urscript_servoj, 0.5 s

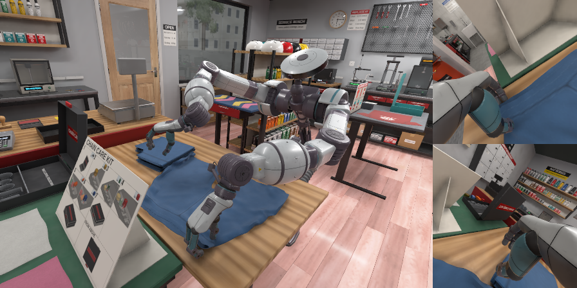R joints 148 26 -123 82 -119 91 -67, 946 -255 145, 17 -27 -95, 50 -80 32, 48, tips 21 24 153, 30 92 155, 6 92 154. L joints 120 20 -78 41 67 -63 22, 1076 197 25, -11 0 -99, -99 1 11, 46, tips 22 -24 153, 29 -91 155, 6 -89 154. Torso joints 284. Base. Camera 1432 557 572, -67 -63 -39, -69 72 5
servoj([2.5905, 0.4615, -2.1453, 1.4358, -2.0793, 1.5819, -1.1716]) # right
rq_move(153) # right
set_thumb([0.021, 0.024, 0.153]) # right
set_index([0.030, 0.092, 0.155]) # right
set_middle([0.006, 0.092, 0.154]) # right
servoj([2.0901, 0.3437, -1.3596, 0.7140, 1.1772, -1.1029, 0.3886]) # left
rq_move(157) # left
set_thumb([0.022, -0.024, 0.153]) # left
set_index([0.029, -0.091, 0.155]) # left
set_middle([0.006, -0.089, 0.154]) # left
set_torso([0.284])
set_base([0.000, 0.000, 0.0000])

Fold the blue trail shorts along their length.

servoj([2.6440, 0.4905, -2.0567, 1.5271, -1.9506, 1.6200, -1.2119]) # right
servoj([2.0900, 0.3432, -1.3597, 0.7132, 1.1771, -1.1024, 0.3882]) # left
rq_move(153) # left
set_index([0.029, -0.092, 0.155]) # left
set_middle([0.006, -0.092, 0.155]) # left
